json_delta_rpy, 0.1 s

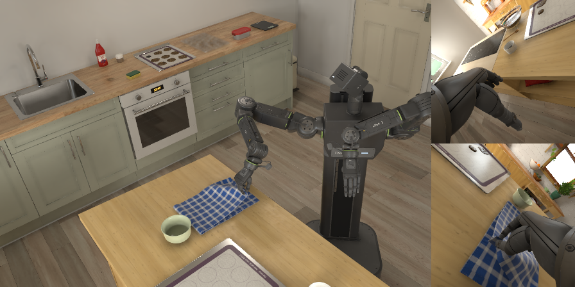R 379 -484 987, 1 0 -100, 71 -71 1, 0, tips 13 33 103, 14 45 104, 5 38 53, -8 36 47, -18 35 43. L 450 -66 1096, 0 0 -100, -100 0 0, 81, tips 13 10 103, 18 -89 104, 3 -90 105, -11 -90 102, -24 -88 86. Camera 1780 -265 2217, -81 -19 -56, -16 98 -10

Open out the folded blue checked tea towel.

{"right": {"position": {"x": -0.9, "y": 1.2, "z": 17.1}, "rotation": {"roll": 0.4, "pitch": -1.8, "yaw": 0.3}}}
